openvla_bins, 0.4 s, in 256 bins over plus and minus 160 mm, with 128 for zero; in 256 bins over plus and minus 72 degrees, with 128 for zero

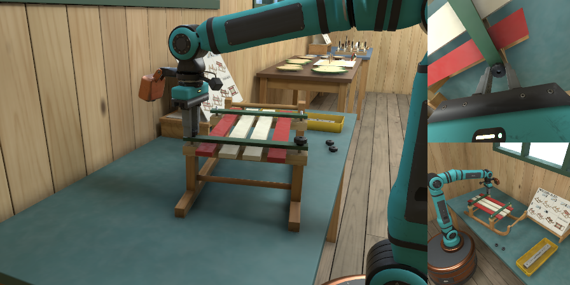R -59 -32 973, 0 94 33, -46 29 -84, 29. Camera 482, 0 -95 -33

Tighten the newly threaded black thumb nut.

128 129 128 129 207 155 0
